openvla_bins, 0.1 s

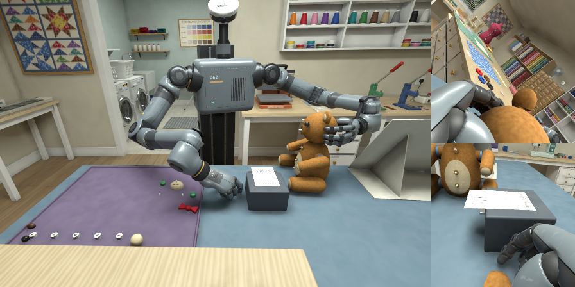R 44 164 730, 22 60 77, 91 17 -39, 36, tips 17 10 123, 27 82 125, 6 44 75, -13 40 67. L 371 -56 717, -99 -3 14, 14 -43 89, 96, tips 16 20 119, 28 -93 126, 6 -98 126, -17 -92 122. Base. Camera 469, -2 -91 -42

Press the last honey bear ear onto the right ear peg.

128 128 128 128 128 128 94 128 128 128 128 128 128 128 128 128 128 128 128 128 128 128 128 128 128 223 128 128 128 128 128 128 128 128 127 128 127 128 128 128 128
